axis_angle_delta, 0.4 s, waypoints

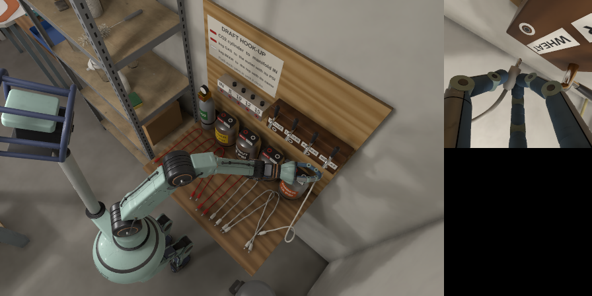R 602 -480 404, 54 -84 9, 1 11 99, 7, tips 0 -24 145, 6 1 146, -4 2 146. Base. Camera 4 -505 1444, 36 33 -87, 68 -74 0

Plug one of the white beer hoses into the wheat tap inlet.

position: 0.0 0.0 0.0; gripper: 2.2; thumb: 0.0 2.0 -0.9; index: -2.8 -1.4 -2.4; middle: 2.7 -1.6 -2.4
base: 0.0 0.0 0.0
